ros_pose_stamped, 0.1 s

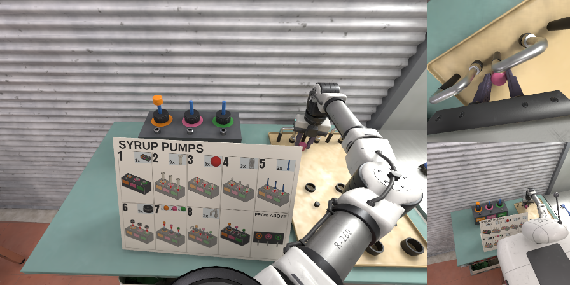R 814 -334 25, 0 0 -100, -25 -97 0, 31. Base. Camera 252 2 566, 72 2 -69, 2 -100 0
pose: {position: {x: 0.8145, y: -0.3343, z: 0.0248}, orientation: {x: -0.992, y: 0.128, z: -0.001, w: 0.000}}
gripper: {position: 0.0306}
base: {forward: 0.0000, left: 0.0000, turn_left: 0.000}

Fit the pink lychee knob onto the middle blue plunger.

pose: {position: {x: 0.8145, y: -0.3323, z: 0.0333}, orientation: {x: -0.992, y: 0.128, z: -0.002, w: 0.001}}
gripper: {position: 0.0001}
